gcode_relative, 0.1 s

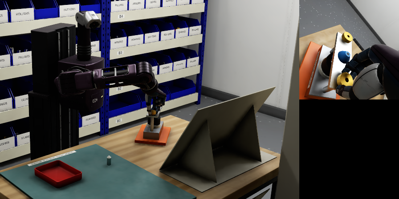R 489 -230 124, 0 1 -100, 12 99 1, 17, tips 15 24 104, 20 55 105, 4 53 104, -8 35 47, -18 35 43. Base. Camera 1176 -1876 759, -37 87 -31, 91 40 4

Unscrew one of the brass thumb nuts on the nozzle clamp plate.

G91 G1 X0.0 Y0.0 Z0.0 A0.0 B0.0 C0.0 S2.4
